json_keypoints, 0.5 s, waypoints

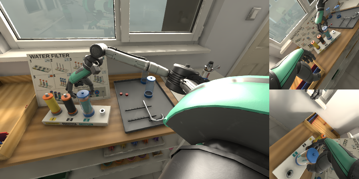R 530 -187 174, 0 -1 -100, 52 86 -1, 61, tips 15 8 124, 24 84 125, 6 84 125, -10 41 64, -22 39 57. L 496 154 262, -1 0 -100, -58 81 0, 50, tips 15 -14 124, 21 -79 125, 4 -79 125, -12 -80 122, -27 -82 109. Base. Head -45 37. Camera 93 -62 541, 52 -57 -64, -71 -70 5
{"right": {"points": [529.9, -185.4, 293.9, 509.1, -221.7, 174.4, 550.8, -152.5, 173.4], "thumb": [15.1, 8.4, 124.3], "index": [23.8, 84.1, 125.2], "middle": [6.3, 84.4, 125.2], "ring": [-9.7, 40.6, 64.2], "little": [-21.6, 39.5, 57.0]}, "left": {"points": [497.2, 154.7, 381.5, 475.7, 182.6, 261.6, 516.3, 125.8, 261.5], "thumb": [15.0, -14.4, 124.3], "index": [21.0, -79.2, 125.2], "middle": [4.0, -79.3, 125.4], "ring": [-12.4, -80.3, 121.6], "little": [-27.2, -81.7, 109.4]}, "base": [0.0, 0.0, 0.000], "head": [-0.792, 0.643]}

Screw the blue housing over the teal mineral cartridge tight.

{"right": {"points": [529.2, -185.4, 295.4, 547.7, -215.5, 175.5, 512.3, -155.0, 175.4], "thumb": [15.2, 14.0, 124.4], "index": [23.8, 79.1, 125.2], "middle": [6.3, 79.4, 125.2], "ring": [-9.8, 40.8, 65.3], "little": [-20.6, 39.4, 59.3]}, "left": {"points": [497.4, 154.9, 381.5, 475.7, 182.9, 261.6, 516.5, 125.7, 261.5], "thumb": [15.2, -14.1, 124.3], "index": [21.0, -79.1, 125.2], "middle": [4.1, -79.8, 125.1], "little": [-27.5, -82.2, 109.2]}, "base": [-0.1, -0.2, 0.000]}
